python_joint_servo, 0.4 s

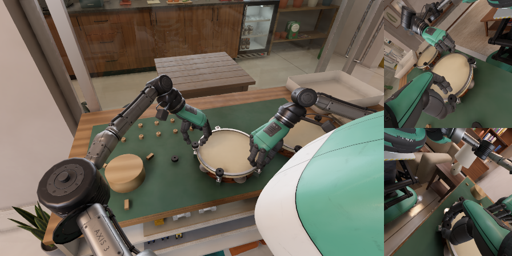R joints 107 53 -77 111 119 -76 -46, 474 -85 81, -1 -2 -100, -24 97 -1, 16, tips 15 32 124, 24 61 125, 6 66 125, -10 40 64, -21 39 57. L joints 117 38 -88 76 127 -82 -64, 601 101 97, 0 1 -100, 22 97 1, 27, tips 16 -26 124, 23 -67 125, 6 -69 126, -10 -42 59, -22 -41 53. Torso joints 113. Base. Camera 112 214 569, 75 -16 -64, -22 -98 -1
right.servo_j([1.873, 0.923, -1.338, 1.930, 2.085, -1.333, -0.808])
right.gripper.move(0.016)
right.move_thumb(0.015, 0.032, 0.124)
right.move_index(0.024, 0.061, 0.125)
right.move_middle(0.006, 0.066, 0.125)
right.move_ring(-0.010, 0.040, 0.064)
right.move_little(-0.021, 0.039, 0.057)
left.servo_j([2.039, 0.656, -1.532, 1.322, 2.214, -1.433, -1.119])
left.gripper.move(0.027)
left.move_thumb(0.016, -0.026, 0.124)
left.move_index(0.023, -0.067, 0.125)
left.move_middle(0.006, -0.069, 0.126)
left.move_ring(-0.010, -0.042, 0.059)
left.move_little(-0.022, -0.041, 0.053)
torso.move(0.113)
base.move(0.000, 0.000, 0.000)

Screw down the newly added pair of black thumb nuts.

right.servo_j([1.987, 1.097, -1.432, 2.282, 1.548, -1.096, 0.316])
right.gripper.move(0.001)
right.move_thumb(0.017, 0.053, 0.116)
right.move_index(0.022, 0.050, 0.122)
right.move_middle(0.006, 0.054, 0.121)
right.move_ring(-0.010, 0.040, 0.060)
right.move_little(-0.020, 0.040, 0.055)
left.servo_j([2.220, 0.870, -1.726, 1.777, 1.785, -0.972, -0.003])
left.gripper.move(0.031)
left.move_thumb(0.015, -0.024, 0.124)
left.move_index(0.023, -0.070, 0.125)
left.move_middle(0.006, -0.070, 0.125)
left.move_ring(-0.010, -0.042, 0.063)
left.move_little(-0.022, -0.039, 0.057)
